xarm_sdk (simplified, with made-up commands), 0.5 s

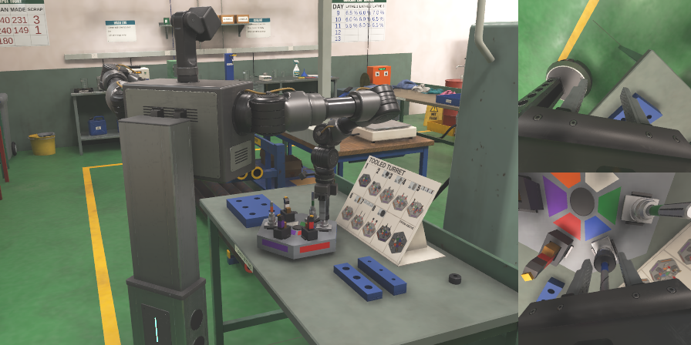R 414 -288 118, 0 0 -100, 99 16 0, 45. L 469 401 232, 0 0 -100, 96 -27 0, 58. Base. Camera -1162 -922 751, 84 48 -27, 49 -87 -2
right.set_servo_cartesian([413.5, -288.3, 118.3, -179.9, 0.2, 99.2])
right.set_gripper_position(348)
left.set_servo_cartesian([469.5, 400.8, 231.7, -179.9, 0.0, 74.0])
left.set_gripper_position(444)
base.move(0.0, 0.0, 0.0)

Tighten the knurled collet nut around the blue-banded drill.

right.set_servo_cartesian([413.6, -288.3, 118.9, -179.8, -0.3, 142.7])
left.set_servo_cartesian([469.6, 400.7, 231.8, -180.0, 0.0, 74.0])
